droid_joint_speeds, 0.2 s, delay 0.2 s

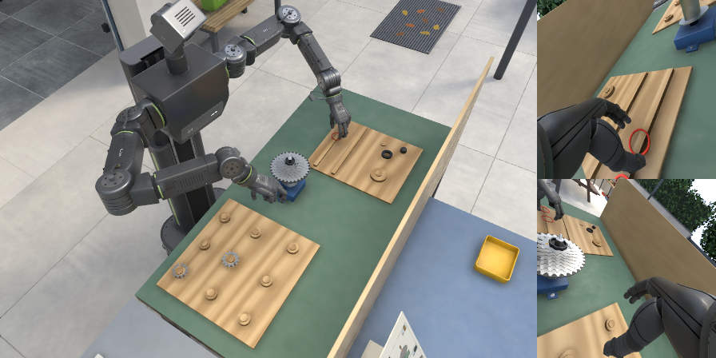R joints 104 47 -95 112 -96 57 -151, 513 -90 212, 0 1 -100, 76 65 0, 68, tips 13 -1 104, 20 79 105, 5 79 105, -8 33 56, -17 33 50. L joints 76 98 -98 117 82 -32 -1, 416 403 49, 2 0 -100, -93 36 -2, 49, tips 13 -8 104, 20 -70 105, 5 -70 106, -9 -33 56, -18 -32 50. Torso joints 716. Base. Camera 1067 -626 1259, -45 44 -78, 74 67 -4

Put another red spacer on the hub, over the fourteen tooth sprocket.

[0.00, 0.00, 0.00, 0.00, 0.00, 0.00, 0.00, 0.16, 0.000, 0.000, 0.000, 0.000, 0.000, 0.000, 0.000, 0.000, 0.000, 0.000, 0.000, 0.000, 0.000, 0.000, 0.000, -0.04, -0.04, -0.05, -0.03, -0.06, 0.09, 0.04, 0.38, 0.000, 0.000, 0.000, 0.000, 0.000, 0.000, 0.000, 0.000, 0.000, 0.000, 0.000, 0.000, 0.000, 0.000, 0.000, 0.000, 0.000, 0.000, 0.00]
